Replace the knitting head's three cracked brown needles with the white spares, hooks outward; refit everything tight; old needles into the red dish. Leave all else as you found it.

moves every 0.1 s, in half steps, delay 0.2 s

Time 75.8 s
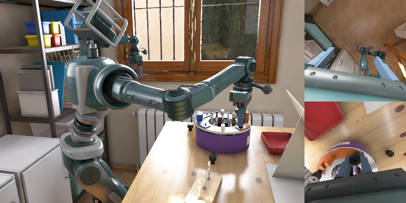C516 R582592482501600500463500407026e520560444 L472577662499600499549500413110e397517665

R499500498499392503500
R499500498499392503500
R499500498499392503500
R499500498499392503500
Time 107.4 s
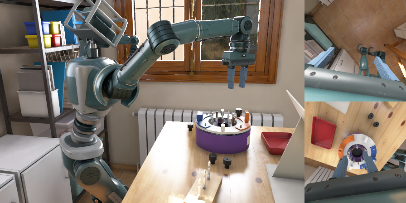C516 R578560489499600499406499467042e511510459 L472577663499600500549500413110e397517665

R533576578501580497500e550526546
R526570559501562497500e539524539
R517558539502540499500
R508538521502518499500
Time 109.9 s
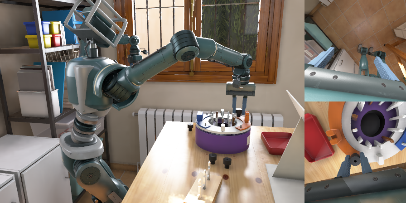C516 R589593512500600500402500518026e528519474 L472577662499600500549500413110e397517665

R498500501502392506500
R498500501502392506500
R499500498500392504500
R499500498500392504500e505518492
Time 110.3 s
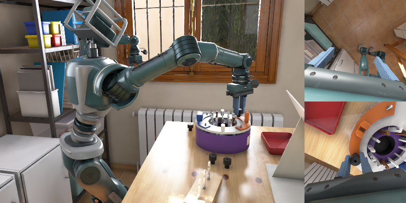C516 R589592512501600500420500440026e529523471 L472577662499600499549500413110e397517665

R499500498498392504500
R499500498498392504500
R499500498499392503500
R499500498499392503500e506516494
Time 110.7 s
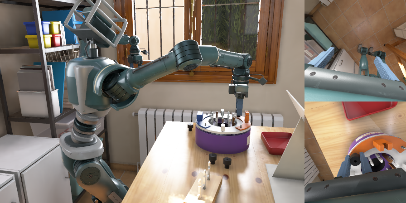C516 R590592512501600500490500401026e530526469 L472577662499600499549500413110e397517665

R499500498499392503500
R499500498499392503500
R499500498499392503500
R499500498499392503500e504514495
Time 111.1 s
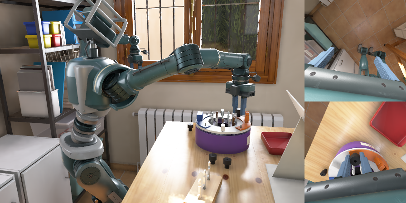C516 R590592512501600500558499419026e530529467 L472577663499600499549500413110e397517665

R499500498499392503500
R501500497500390504500
R501500497500390504500
R501500497499392503500
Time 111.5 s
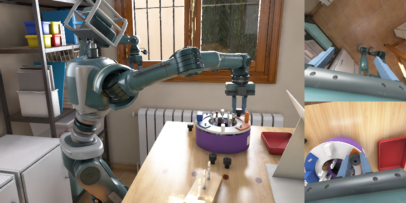C516 R589592512502600500600498497026e530531466 L472577662499600499549500413110e397517665

R501500497499392503500
R502500499500392504500
R502500499500392504500e500490507
R502500499499392503500
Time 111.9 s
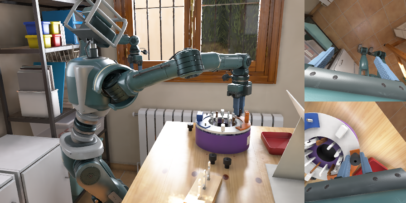C516 R589592512502600501569498572026e531532465 L472577662499600499549500413110e397517665

R502500499499392503500
R502500499499400503500
R502500499499438503500
hold
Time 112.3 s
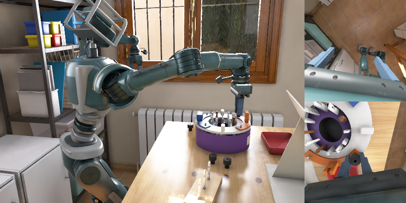C516 R589592512501600501494499600026e531532466 L472577662499600499549500413110e397517665

hold
R500500500500500500500
hold
hold
R502500499500546500510
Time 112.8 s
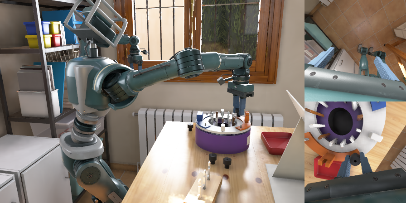C516 R589592512500600501467499594026e531532466 L472577662499600499549500413110e397517665

R502500499499592498507
R500500500499608498500e499494503
R499500503499608498500
R500500500499608498500
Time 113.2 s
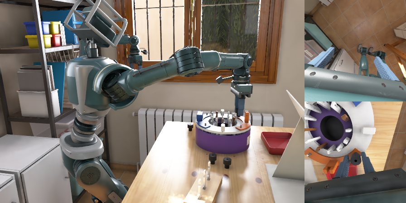C516 R589592512501600501511499599033e530531466 L472577662499600499549500413110e397517665

R500498500499608498500
R500500500499608498500
R500500500499610498500e499492506
R500500500499610498500
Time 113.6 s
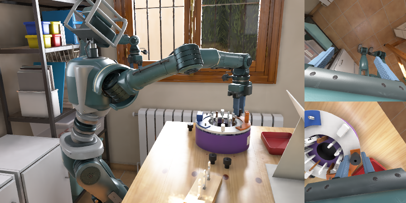C516 R589592512501600500580499560033e530529467 L472577662499600499549500413110e397517665

R500500500499608498500
R500498500499608498500
R500500500499608498500
R500500500499608498500e497490507
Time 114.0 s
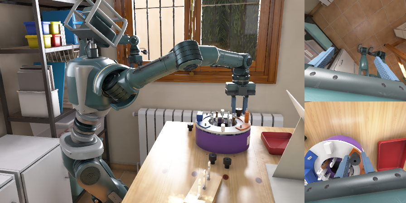C516 R589592512501600499600499491033e530526469 L472577662499600500549500413110e397517665

R500500500499608498500
R499500498499608498500
R500500500498608497500
R500500500498608497500
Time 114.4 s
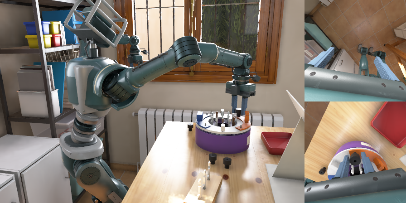C516 R589592512500600499553500415033e529523471 L472577662499600500549500413110e397517665

R500500500499608498500
R500500500499608498500e498490508
R500500500499608498500e500500500
R500500500499608498500e500500500
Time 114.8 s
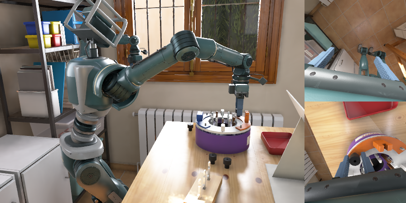C516 R589592512500600499473499404033e528519475 L472577662499600500549500413110e397517665

R500500500499608498500e500502500
R498500501499608498500e500500500
R500500500499610498500e501502497
R500500500499610498500
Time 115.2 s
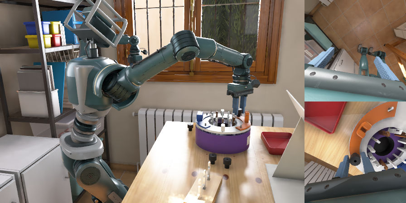C516 R589592512499600500411499454033e528519475 L472577662499600499549500413110e397517665

R500500500499608498500e499496503
R499498503499608498500e499498503
R500502500500594500488
R500500500500516500500
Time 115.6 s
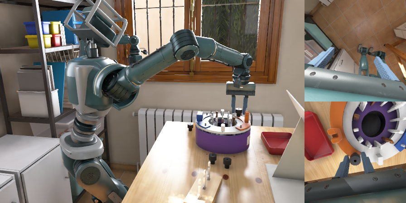C516 R589592512500600500406500534033e528518475 L472577662499600499549500413110e397517665

R500498500501434502500
R500498500501398502500
R500498500501392502500
R500498500502392503493e507524481
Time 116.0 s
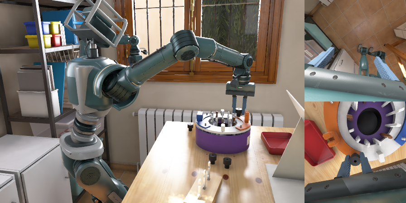C516 R589592512499600501408499539026e528518475 L472577662499600499549500413110e397517665

R500498500502392503500
R500498500502392503500
R500498500500390504500
R499498498500390504500
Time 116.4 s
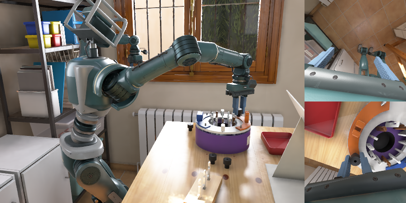C516 R589592512500600500414500449026e529522472 L472577662499600500549500413110e397517665

R499498498500392504500e505516492
R499498498499392503500
R499498498499392503500
R499498498499392503504
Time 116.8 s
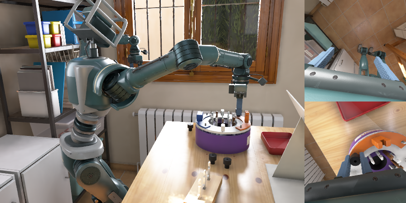C516 R590592512500600500479500402026e530525469 L472577662499600499549500413110e397517665

R499498498499392503500e507516496
R499498498499392503500
R499498498499392503500
R499498498499390503500
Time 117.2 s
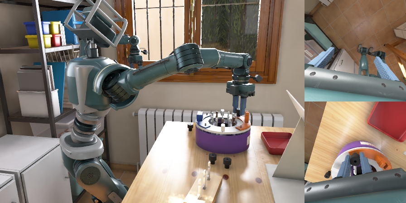C516 R589592512501600500557499418026e530528468 L472577663499600499549500413110e397517665

R499498498501390502500e503514493
R499498498501392502500
R501498497501392502500
R501498497502392503500
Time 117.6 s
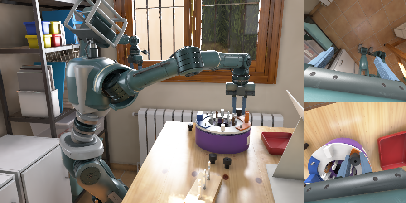C516 R589592512501600500599499487026e531531467 L472577663499600499549500413110e397517665

R501498497500392504500
R502498499499392503500
R502498499501392502500
R502498499502392503500e498490504
